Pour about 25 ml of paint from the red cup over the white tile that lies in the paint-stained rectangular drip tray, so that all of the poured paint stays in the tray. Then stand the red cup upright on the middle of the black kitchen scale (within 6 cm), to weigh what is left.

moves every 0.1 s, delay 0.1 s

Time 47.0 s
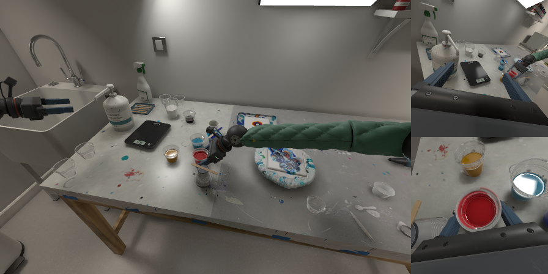C539 R493640385430570509514500599077e643566330 L369579399575525561565489425110e337635261

hold
R501499499500500500497
hold
hold
R500498499501500500497
hold
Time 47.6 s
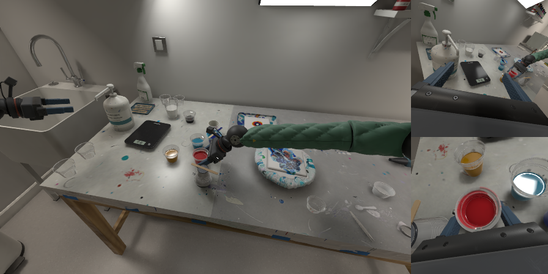C539 R493640385430570509514500599071e643566330 L369579400575525561565489425110e337635261

R500498499500500500497
hold
R501499499500500500497
hold
R501499498500500500497
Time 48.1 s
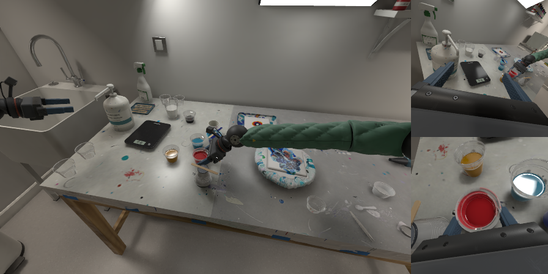C539 R493640385430570510514500599066e643566330 L369579400575525561565489425110e337635261

hold
hold
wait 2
R501493499
R501485499
R502472500e499486502
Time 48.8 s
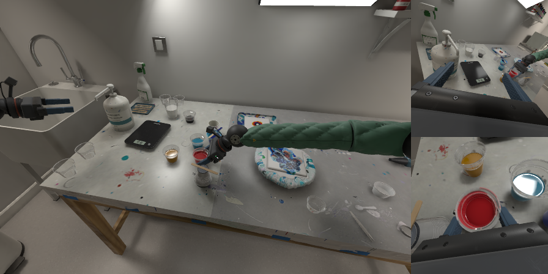C539 R494639385430571510514500599065e643566329 L369579400575525561565489425110e337635261

R505462502
R514458511501501500500
R525462520501503500500
R537475529500505500500
R542488534500508500500
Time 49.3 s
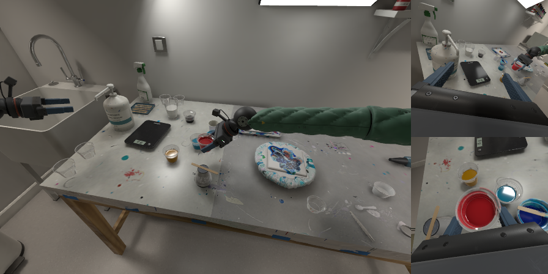C539 R501621391430571512517499599065e648557327 L369579400575525561565489425110e337635261

R545497536500510500500e514502488
R544497536500510501500e511500490
R545498536500511500500e511502490
R545498536500511500500e508503493 Le500497503
R545500536500511500500
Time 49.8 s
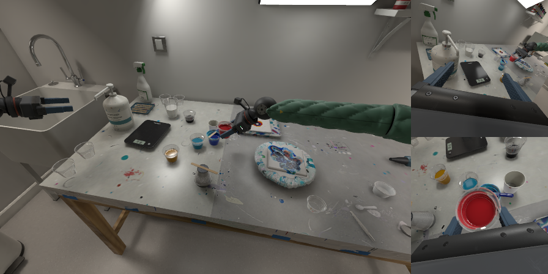C539 R524619411433571524534500594065e656555319 L369578400575525561565489425110e337634262

R545497537501511500500
R546500536501511498500
R547499537502511495500 L500498499
R545501535502511490500e493485507
R546503535502510486500e488478512
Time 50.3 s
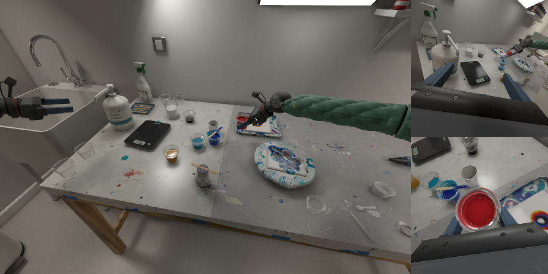C539 R547620431442573537551497586065e660556315 L369579400575525561565489425110e337635261

R547505535502510484500
R548508534501509483500
R548510534501506482500
R547512533500504482500
R542512529500502487500
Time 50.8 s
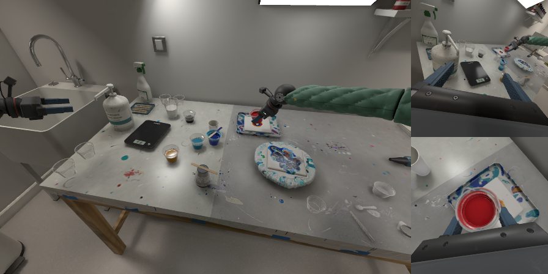C539 R572625450471584545559479578065e655546320 L369579400575525561565489425110e337635261

R534510524500501492500e484506514
R525508517501500495500
R514503510
R507502503
hold
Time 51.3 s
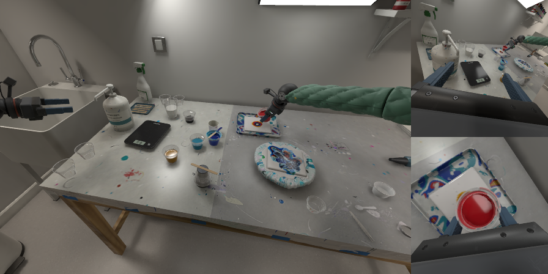C539 R584630460481587546557472577065e650547324 L369579399575525561565489425110e337635261

hold
hold
R501498499500500497500
R502498499500500494500
R502497499500500490500
R502497498500500488500
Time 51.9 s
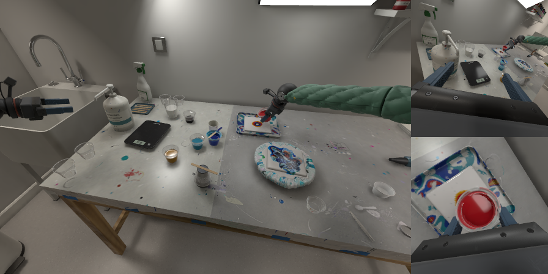C539 R585630460485588546556470577065e648546325 L369579399575525561565489425110e337635261

R502497499500500488500
R502497499500501489500
R502499498500501491500
R501498498500500493500
R502498499500500493500
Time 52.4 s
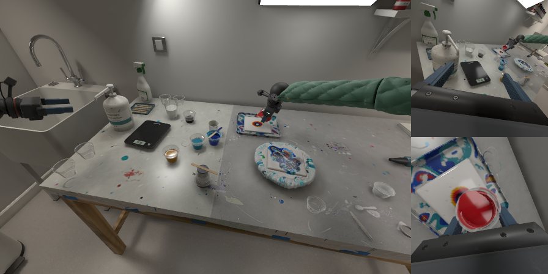C539 R586630460502589546550459577065e643539329 L369579399575525561565489425110e337635261

R502498499500500494500
R501499499500500494500
R501498498500500494500
R500498498500500494500e485497510
R501498499500500494500
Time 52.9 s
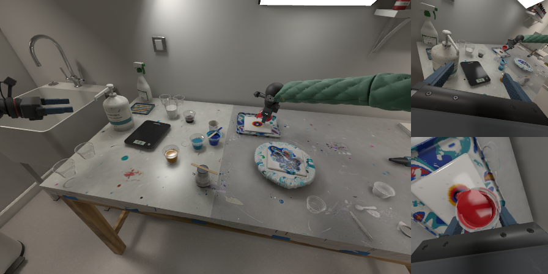C539 R587630460513588546545454577065e640537331 L369579399575525561565489425110e337635261

R501498499500500494500
R501498499500500495500
R501498498500500496500
R501497498500500496500
hold
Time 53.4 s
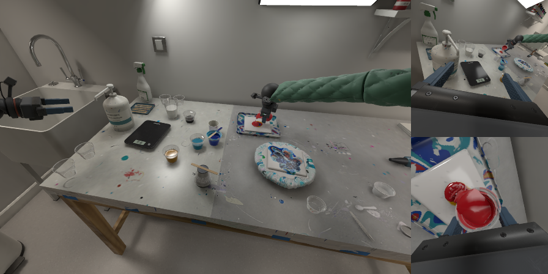C539 R587630460521586546540450577065e636534333 L369579399575525561565489425110e337635261

R500498499
hold
hold
hold
hold
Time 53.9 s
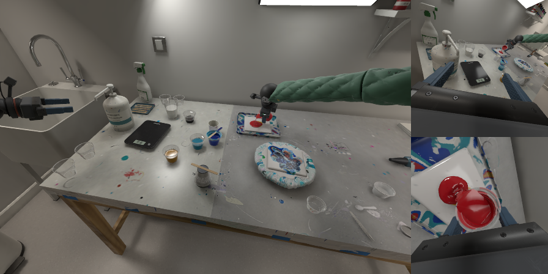C539 R587630460523586546539449577065e635533334 L369579399575525561565489425110e337635261

hold
hold
hold
hold
hold
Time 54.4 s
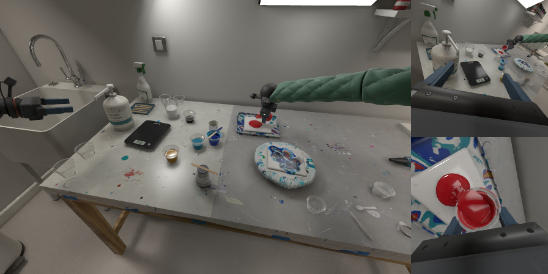C539 R587630460523586546539449577065e635533334 L369579399575525561565489425110e337635261

hold
hold
hold
R501499499500500502500
R501499498500500505500
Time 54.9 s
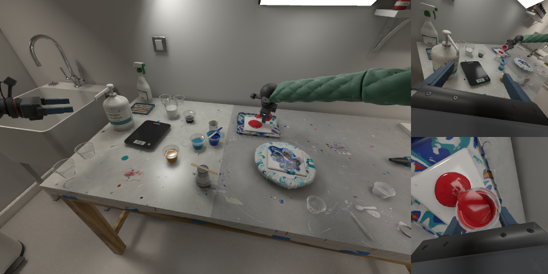C539 R587630460523586546539449577065e635533334 L369579399575525561565489425110e337635261

R501499498500500509500
R501499499501500513500
R500500499501500517500
R499499498500500519500
R498499498500500519500
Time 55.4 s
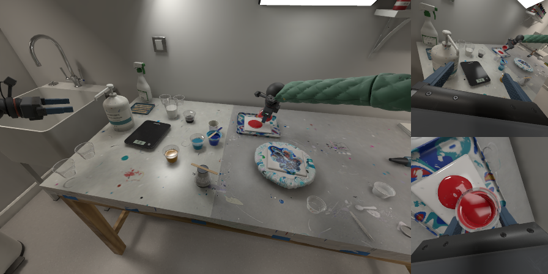C539 R587630460510588546546455577065e642538330 L369579399575525561565489425110e337635261

R497499499500500519500
R495498499500500519500
R494495499501500519500
R489490498501500520500e508525495
R484485497501500520500e506523495
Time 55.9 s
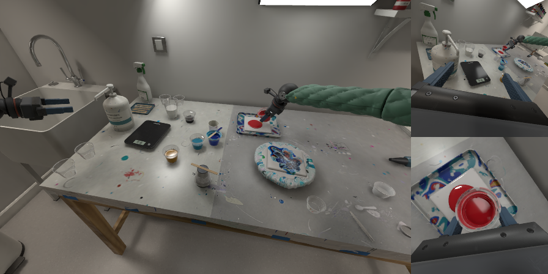C539 R584630460477586545559476577065e650549324 L369579399575525561565489425110e337635261

R478479496501500520500e504522496
R474478495500500518500e501520498
R465472494500500516500
R456473492500501512500
R450476492501502507500
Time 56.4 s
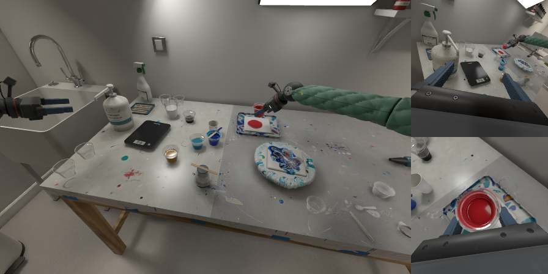C539 R571620458450574546565496576065e654557321 L369579399575525561565489425110e337635261

R446481492501503503500
R445489491500503501500e476482520
R445495490500503500500
R445497490500503500500
R446498491500503500500
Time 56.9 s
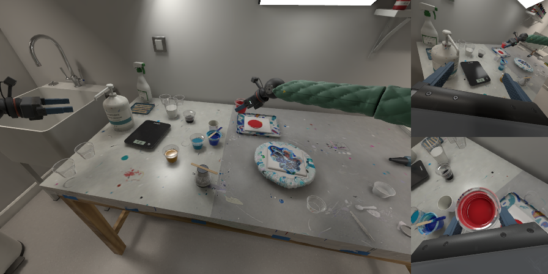C539 R544612454448570548568500573065e647547327 L369579399575525561565488425110e337635261

R445498491500503500500
R447499491500503500500
R445498490500503500500e461489523
R445498490500503500500e458489523
R446497491501503500500e457492522
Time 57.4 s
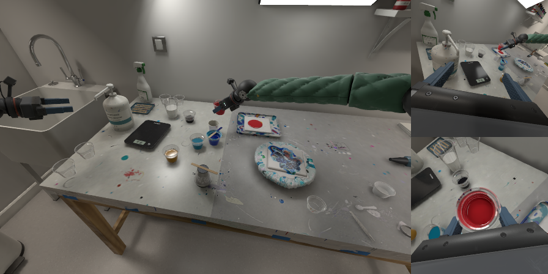C539 R518612450451570551572500570065e631538337 L369579399575525561565489425110e337635261

R446498490500503500500e457499521
R446498490500503500500e456501520
R446498490500503500500e457503518
R446498490500503500500e454505518
R445498490500503500500e453508517
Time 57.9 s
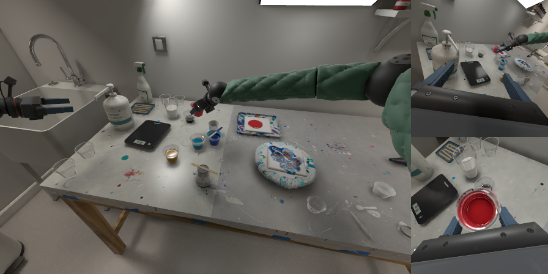C539 R486612445454571554576500565065e611534346 L369579399575525561565489425110e337635261

R445498491501503500500e450507516
R444498490501503500500e450508514
R446498490e450508512
R445499490500502501500e447509511
R445500490
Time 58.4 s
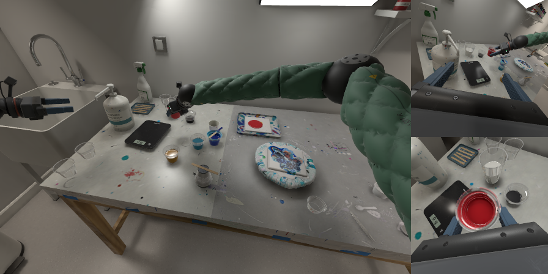C539 R460613441457571556579500562065e589536353 L369579399575525561565489425110e338635261

R447503491500501500500
R451514491e447519506
R457526492
R469535493
R482535496
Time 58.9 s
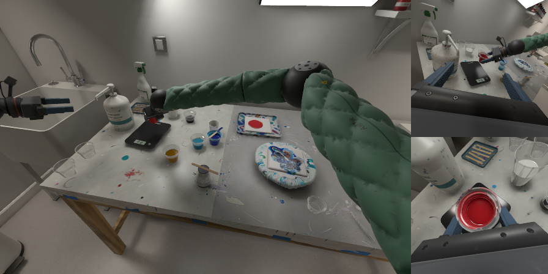C539 R431619437457571556580500560065e565542356 L370579399575525561565489425110e338635261

R492529497e481526502
R496521497e484519500
R499512499
R500508498
R500505498
